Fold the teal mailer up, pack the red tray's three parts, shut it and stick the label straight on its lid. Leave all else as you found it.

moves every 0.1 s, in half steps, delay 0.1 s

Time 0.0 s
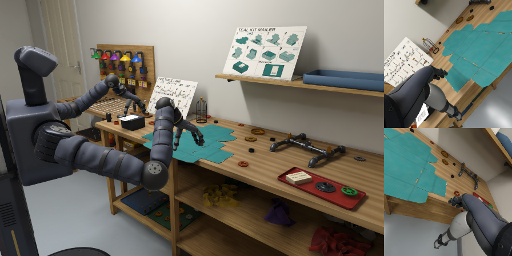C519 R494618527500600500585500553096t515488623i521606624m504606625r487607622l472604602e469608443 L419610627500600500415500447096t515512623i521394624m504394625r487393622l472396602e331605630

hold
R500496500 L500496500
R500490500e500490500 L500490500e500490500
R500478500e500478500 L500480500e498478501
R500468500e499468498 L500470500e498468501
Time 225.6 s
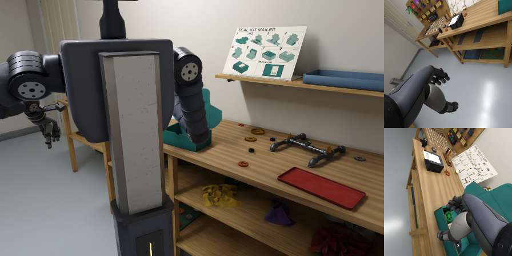C519 R460611600501600500488500599066t515506624i521588625m504587625r487588621l473588609e507602520 L353608519501600500510500401061t515491625i521415625m504415625r487414622l473412609e315557424

R450498431498462501500
R450498431498462501500
R450496431500460500500
R450496431500460500500
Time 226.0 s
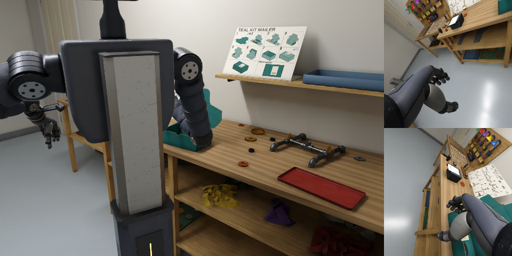C519 R447610583501600500457500590066t515506624i521588625m504587625r487588621l473588609e510603516 L353608519501600500510500401061t515491625i521415625m504415625r487414622l473412609e315557424

R450496431498460501500
R450496431498460501500
R450496433499462502500
R448496431499462502500
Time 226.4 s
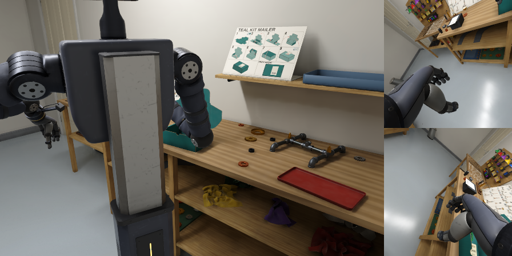C519 R437609568501600500432500573066t515506624i521588625m504587625r487588621l473588609e510603514 L353608519501600500510500401061t515491625i521415625m504415625r487414622l473412609e315557424

R450496433500462500500
R460498447500468500500
R473498462498478501500
R486498479498488501500
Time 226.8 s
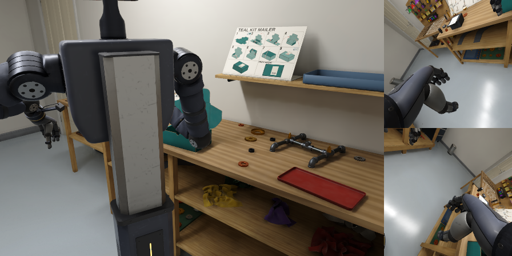C519 R428609556501600501416500555066t515506624i521588625m504587625r487588621l473588609e508604515 L353608519501600500510500401061t515491625i521415625m504415625r487414622l473412609e315557424

hold
hold
hold
hold
hold
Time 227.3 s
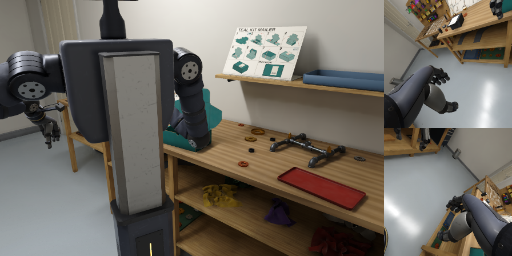C519 R425608552500600500412500548066t515506624i521588625m504587625r487588621l473588609e507604515 L353608519501600500510500401061t515491625i521415625m504415625r487414622l473412609e315557424

B506500499
B516500496
B528500493
R496504507500500500500 B539500490
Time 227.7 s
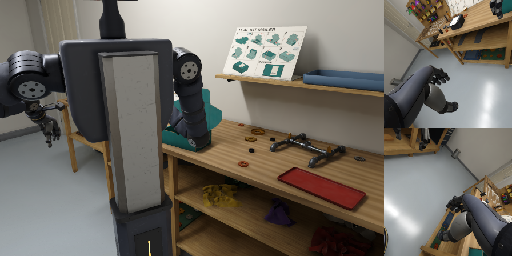C519 R424608555500600500413500549066t515506624i521588625m504587625r487588621l473588609e506604517 L352608522500600500510500400061t515491625i521415625m504415625r487414622l473412609e314556427

B548499488
B556499485
R501502502 B562499485
B566499485
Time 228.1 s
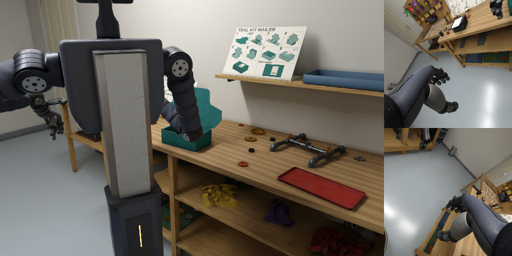C519 R419608576500600501415500552066t515506624i521588625m504587625r487588621l473588609e500604532 L346608546501600500506500400061t515491625i521415625m504415625r487414622l473412609e305557450

B567499484
B567499484
B564499484
B560499485
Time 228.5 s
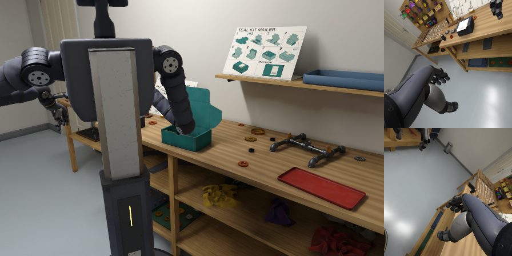C519 R413609603500600500417500556066t515506624i521588625m504587625r487588621l473588609e493604556 L339609577501600500501500400061t515491625i521415625m504415625r487414622l473412609e293557482

B553499487
B544499490
B534500493
B523500496
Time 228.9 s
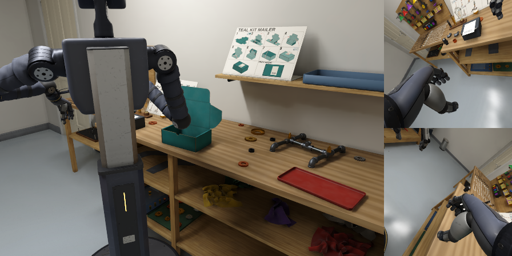C519 R410609624500600500420500560066t515506624i521588625m504587625r487588621l473588609e487604574 L335609601501600499497499400061t515491625i521415625m504415625r487414622l473412609e285557509

B511500497
B502500495
B499500488
B499500477
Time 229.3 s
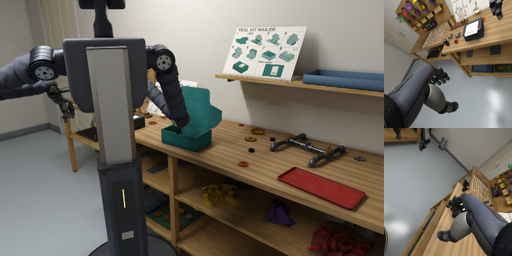C519 R410609628500600500420500560066t515506624i521588625m504587625r487588621l473588609e486604580 L334609605501600500496500400061t515491625i521415625m504415625r487414622l473412609e283557516

B499500466
L502502506 B499500457
R502500501 B498500449
B498500441
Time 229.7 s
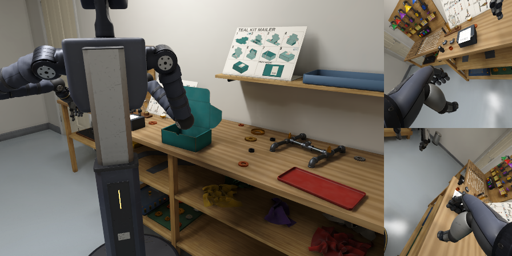C519 R422609628500600500427500568066t515506624i521588625m504587625r487588621l473588609e491604573 L344609613501600500486500401061t515491625i521415625m504415625r487414622l473412609e284557528

R503498497 B497500434
L502498499 B497500428
B497500424
B497500421
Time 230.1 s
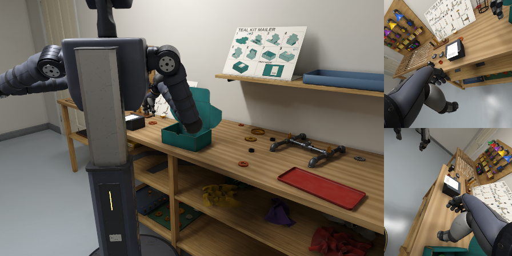C519 R444608624500600500442500581066t515506624i521588625m504587625r487588621l473588609e501604557 L365608625501600500467500406061t515491625i521415625m504415625r487414622l473412609e289557553

L502500499 B497500418
R502500499 B497500417
B497500418
B497500421
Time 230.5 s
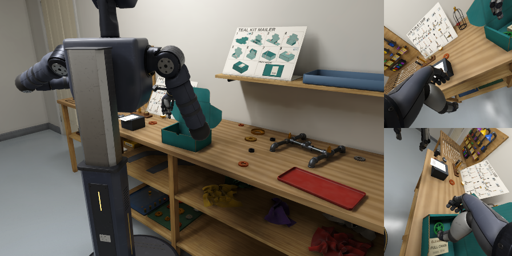C519 R469608614500600500463500593066t515506624i521588625m504587625r487588621l473588609e508604536 L393608634500600499445500416061t515491625i521415625m504415625r487414622l473412609e301557582

B497500424
B497500429
B497500435
R498500501 B498500442
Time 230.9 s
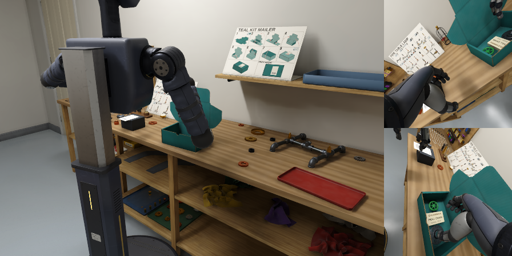C519 R489609600500600500484500599066t515506624i521588625m504587625r487588621l473588609e510604514 L419608636500600499428500430061t515491625i521415625m504415625r487414622l473412609e319557606

L498500501 B498500450
B498500460
B499500470
B500500480
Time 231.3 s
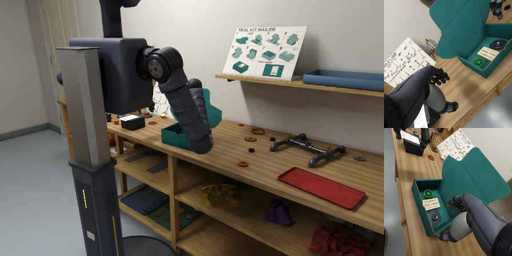C519 R500609589500600500498500600066t515506624i521588625m504587625r487588621l473588609e509604500 L435609634500600499419500441061t515491625i521415625m504415625r487414622l473412609e333557619

R498500501 L498500501 B500500490
R497500503 L496500501
hold
hold
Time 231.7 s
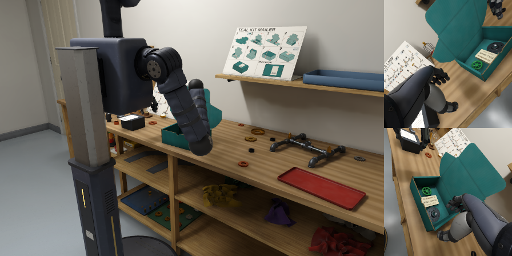C519 R501609587500600500501500600066t515506624i521588625m504587625r487588621l473588609e508604497 L438608634500600499418500443061t515491625i521415625m504415625r487414622l473412609e337557622

hold
R502500499 L502500499
hold
hold
R504500501501506504500t500501500i500498500m500498500r500498500l499501500 L504502499497498497500
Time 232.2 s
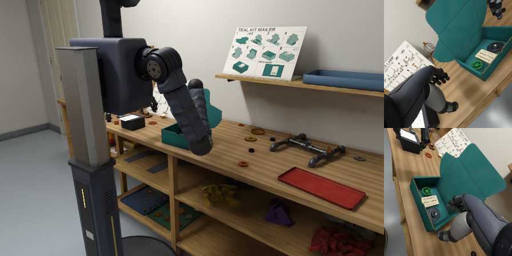C519 R501609587500600500501500600066t515506624i521588625m504587625r487588621l473588609e508604497 L438608634500600499418500443061t515491625i521415625m504415625r487414622l473412609e337557622

R511502501504514507500t500504500m500499500l499500500 L510504499494496493500
R517506501508524512500t500510500i499495500m500498500 L516508498489492491500
R523508500509530516500t500503500i500498500l500499500 L522510496487490489500
R525508501509534518500t500498500i499500500 L524512497486488487500
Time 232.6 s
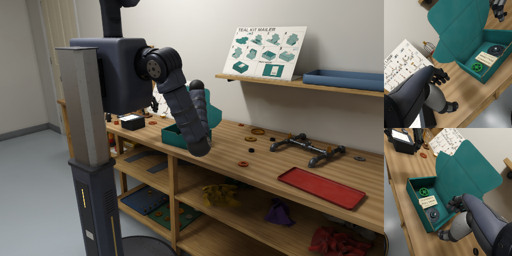C519 R503609587495600503511497599061t515510625i521585625m504586625r488586621l472588609e506605495 L440609633504600495419501441061t515491625i521415625m504415625r487414622l473412609e337558622

R525506501509534518500i500502500 L524512497486490485500
R523506502509532518500i500501500 L522512498486490485500
R523506502509532518500 L522512498486488485500
R523508502509534518500 L524512497486488485500
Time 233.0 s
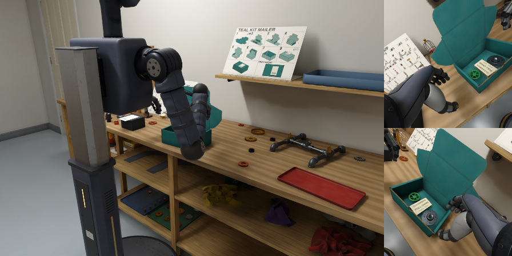C519 R508611588483598512535494594062t515509625i521585625m504585625r488586621l473588609e499607492 L445612632515598485424502435061t515491625i521415625m504415625r487414622l473412609e339561621

R525508501509534518500 L524512497486490487500
R525508501509534518500e484504488 L524512497486490487500
R523508500509534518500e492500486 L524512497486488485500
R525508499509532518500e490500486 L522512496486488485500
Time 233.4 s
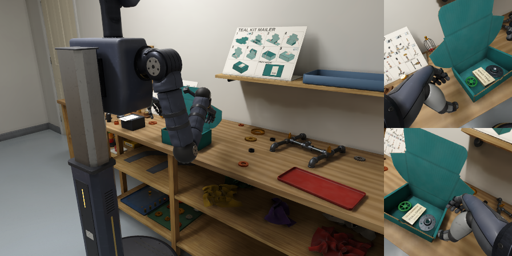C519 R512612589475594523555494583062t515508625i521585625m504585625r488586621l473588609e493609490 L450614632525594478429502429061t515491625i521415625m504415625r487414622l473412609e340565620

R523506500511532518500e493500483 L522512496486490487500
R523506500513530517500e489500482 L524514495486490487500
R527504499517530516500e487500477 L524514497486488485500
R529504498521528515500e488498470 L524512497486488485500
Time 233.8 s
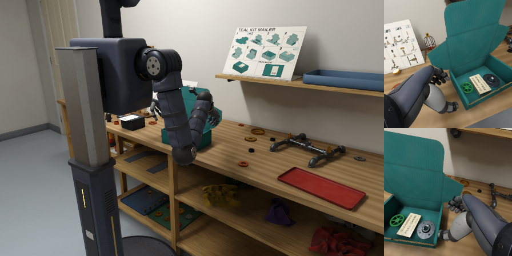C519 R517613590469587538575498566062t515508625i521585625m504585625r488586621l473588609e491609487 L456617631537588470436500423061t515491625i521415625m504415625r487414622l473412609e342570619

R530502496522528513500e476500473 L522512498486488487500
R529500494524526512500e468502476 L524512495486490487500
R530500496526526511500e475498472 L522514496488490487500
R530500496528526511500e480498472 L518516497489490489500
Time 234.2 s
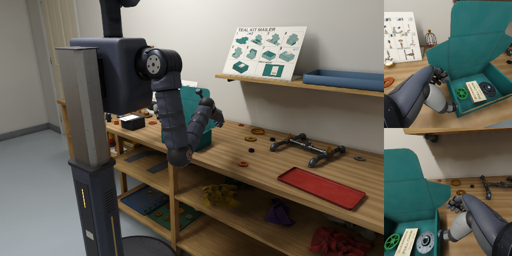C519 R524613590470576557587497549062t515508625i521585625m504585625r488586621l473588609e487609481 L462619630549580464443498418061t515491625i521415625m504415625r487414622l473412609e344575616

R530500496528526513500e483498476 L514520498492492492500
R530502496528526513500e477500484 L508522498496496495500
R529502500526526511500e480498489 L504524499
R528502513524522510500e489502505 L502524499
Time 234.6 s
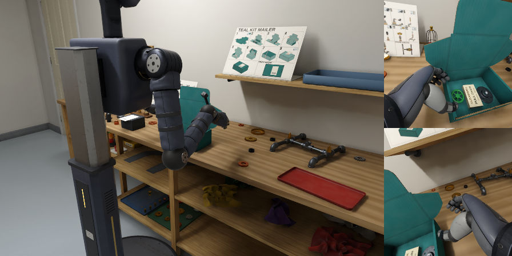C519 R531613590477560577595498530062t515508625i521585625m504585625r488586621l473588609e483608476 L465623629556574462447497415061t515491625i521415625m504415625r487414622l473412609e346580613

R527502530519518507500e499506525 L500524500
R519504555512512505500e515508546 L500522500
R502506568e525506551 L499522498m499499500
R469506544e508502523 L499522498
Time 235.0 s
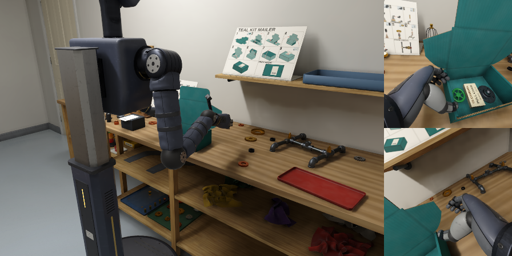C519 R536613596485548587598500517062t515508625i521585625m504585625r488586621l473588609e483609480 L465627630556574463447498415061t516491625i521415625m505416625r487414622l473412609e347581612

R438504509e486500487 L499518498
R423500478e479494456 L497518497t495500499
R420500466e482490443 Lt494499499
R417502479e476492459 Lt493500499i498500500
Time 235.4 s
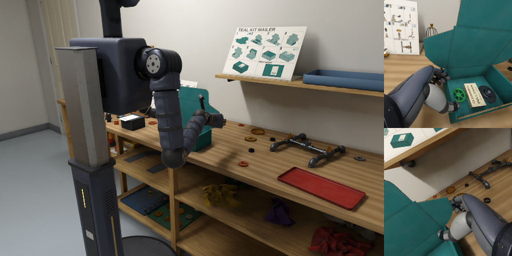C519 R526613600485547587599500517063t515508625i521586625m504587625r488586621l473588609e482609480 L466628630557573463447498415062t519492625i523415625m504415625r487414622l473412609e347582611

R414500505e479498485 Li497500500
R418500535m501496500e499506517 Lt494500500
R431502559i500496500e518510543
R453502577m500499500e535510567 Lt494500500i497500500m501500500
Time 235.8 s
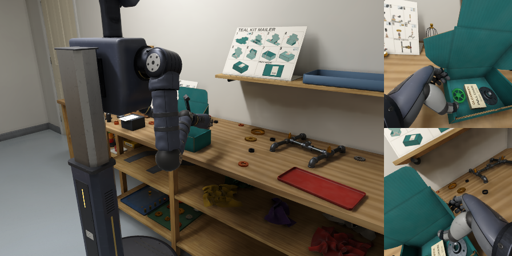C519 R509613599486547587599500516064t515508625i521588625m504585625r487586621l473588609e479608475 L466628629557573463447499415062t517492624i522414625m503414625r487414622l473412609e347582611

R474502584i501494500m500501500e547506578 Lt493500500
R496502574e553502570 Li496500501
R511502555i501497500m500501500e552496552 Lm501500501
R512500530i500499500e535496528 Lt492500500i496500501
